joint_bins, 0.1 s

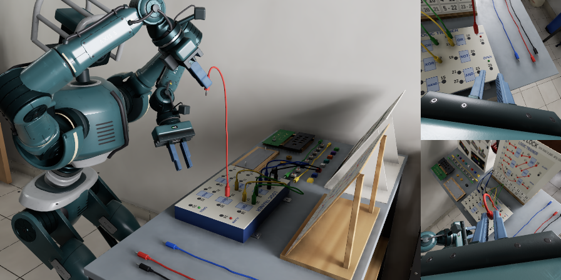R joints 140 45 -97 91 122 -79 7, 465 -148 405, 45 43 -78, 70 -72 0, 11. L joints 137 11 -117 124 75 -39 84, 381 -77 146, 48 -44 -76, -68 -73 -1, 22. Torso joints 267. Base. Camera 742 -1000 600, -27 89 -36, 96 30 0

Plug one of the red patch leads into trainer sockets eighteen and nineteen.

129 127 130 134 129 129 132 0 128 128 128 128 128 128 128 52 128 128 128 128
